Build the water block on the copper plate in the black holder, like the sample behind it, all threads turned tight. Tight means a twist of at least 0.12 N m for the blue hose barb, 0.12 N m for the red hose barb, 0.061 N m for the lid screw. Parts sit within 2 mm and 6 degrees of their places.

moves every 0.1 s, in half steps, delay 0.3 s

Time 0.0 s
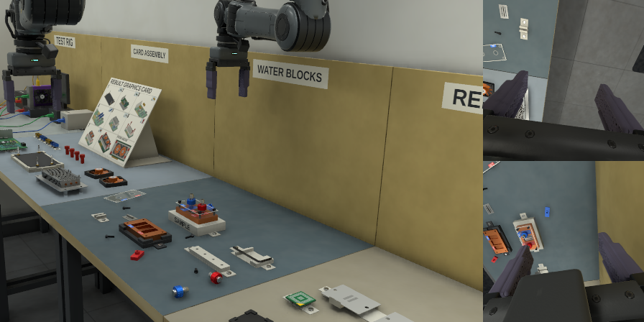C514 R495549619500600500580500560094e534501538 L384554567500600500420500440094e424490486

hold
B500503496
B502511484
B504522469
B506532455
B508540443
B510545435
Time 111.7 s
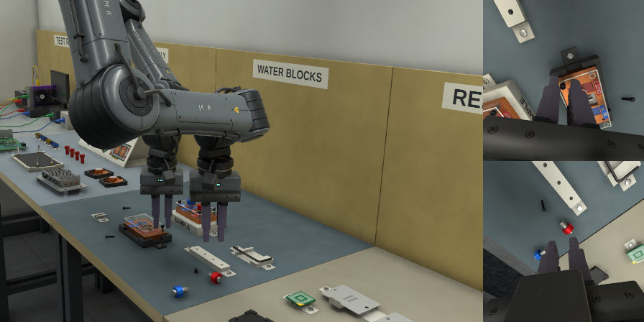C514 R492602499500600500599500512018e460528433 L461615547500600500405500469016e427500595

L499500502500382500500
L500500500500384500500
L500502500500384500500
L500502500500384500500
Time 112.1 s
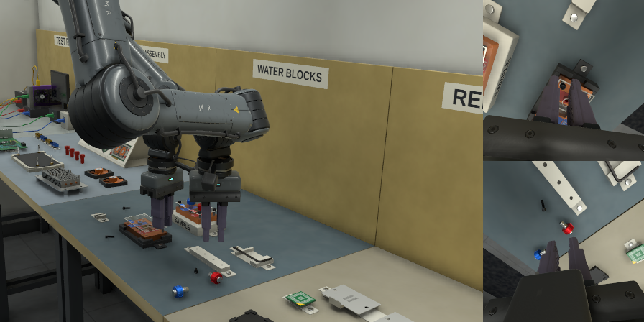C514 R492602499500600500599500512018e460528433 L461615547500600500464500407016e419509596

L500500500501384498500
L500500500501384498500
L500500500500384500500
L500500500500384500500
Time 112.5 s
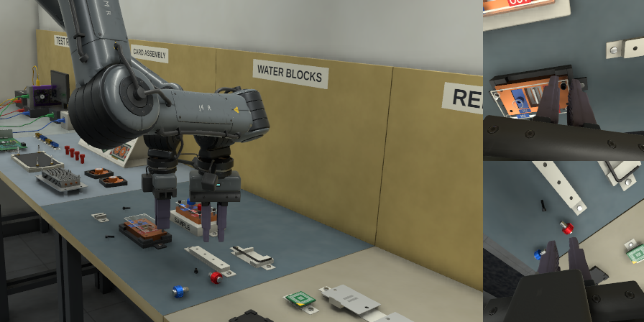C514 R492602499500600500599500512018e460528433 L461615547500600500549500413016e411516595

L501500498500384500500
L498500499500384500500
L500500500500384500500
L500500500500384500500
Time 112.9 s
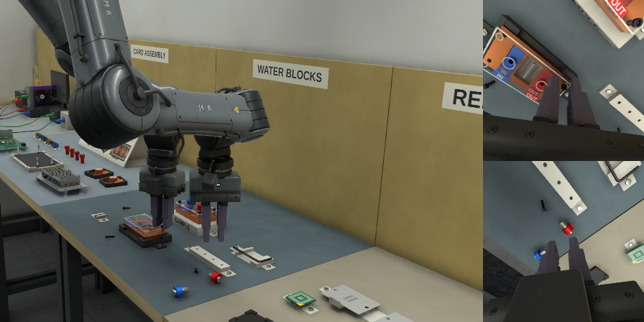C514 R492602499500600500599500512018e460528433 L461615547500600500599500483016e402524590

L501500498500384500500
L501500498501384498500
L500500500501384498500
L500500500500384500500
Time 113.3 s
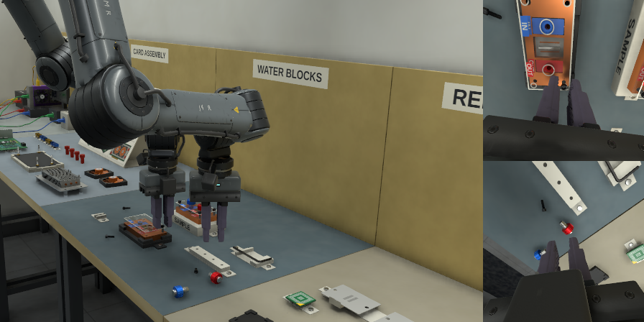C514 R492602499500600500599500512018e460528433 L461615547500600499575501566016e392531583

L500500500500384500500
L501500498501384498500
L500500500501384498484
L500500500500386500500
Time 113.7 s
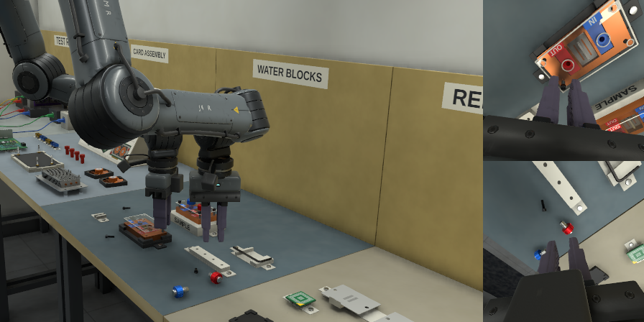C514 R492602499500600500599500512018e460528433 L461615547500600500496500600016e382535573

L500500500500394500500
L501500498501434498500
L500500500501476498500
hold
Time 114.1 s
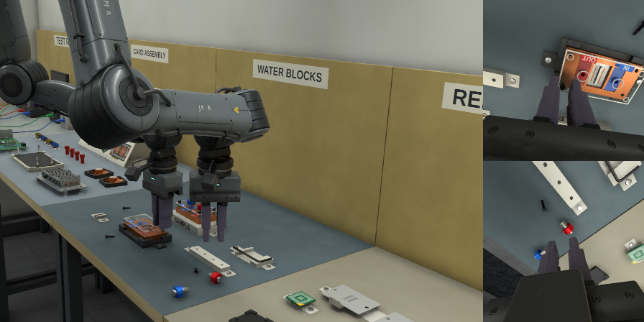C514 R492602499500600500599500512018e460528433 L461615547499600499422500562009e376537566

hold
hold
hold
L500500500500550500500
L500500500500598500500
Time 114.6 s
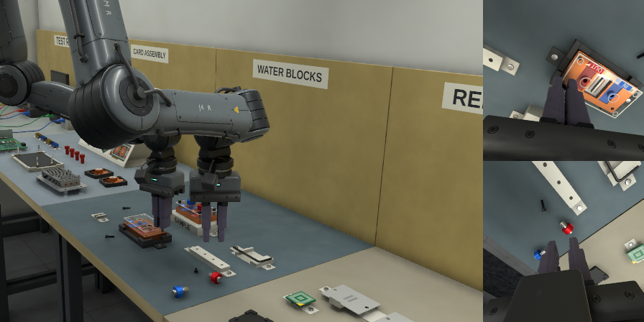C514 R492602499500600500599500512018e460528433 L461615547500600500416500554007e376537565

L502500501500614500500
L502500501500616500500
L502500501500616500500e538488539
L501500498500618500500
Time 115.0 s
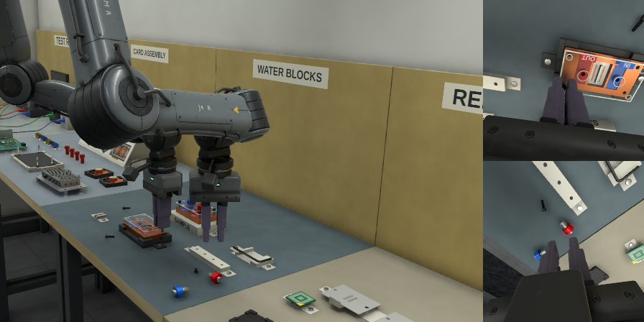C514 R492602499500600500599500512018e460528433 L461615547500600500459500591007e378536569

L501500498500618500500
L500500500500616500500
L501500498500616500500
L501500498500616500500
